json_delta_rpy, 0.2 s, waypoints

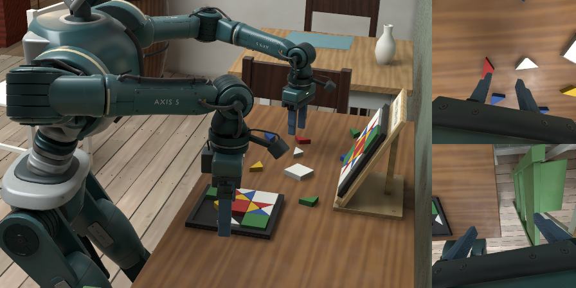R 386 -429 220, 0 0 -100, 0 -100 0, 110. L 526 340 62, 1 0 -100, -47 -88 0, 47. Base. Camera 449 -1470 818, -7 91 -41, 100 9 2

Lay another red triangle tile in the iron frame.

{"right": {"position": {"x": 0.1, "y": -0.1, "z": -0.1}}, "left": {"position": {"x": 8.2, "y": 20.8, "z": -11.5}, "rotation": {"roll": 0.3, "pitch": -0.1, "yaw": -0.9}}, "base": {"forward": 0.1, "left": 0.0, "turn_left": 0.0}}
